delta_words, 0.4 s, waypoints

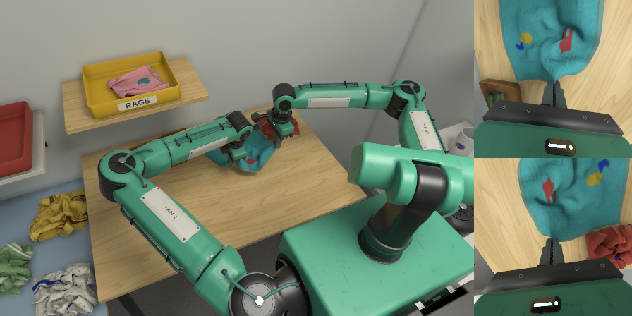R 152 818 810, 0 100 1, -40 -1 92, 2. L -16 835 749, -10 97 23, 37 26 -89, 3. Base. Camera 921, 0 74 67, 100 -1 0

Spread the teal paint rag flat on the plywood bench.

R right 27 up 29 near 2 tipaway 0 close 2 L right 17 up 24 near 7 tipnear 3 tipright 1 close 2 B500500500
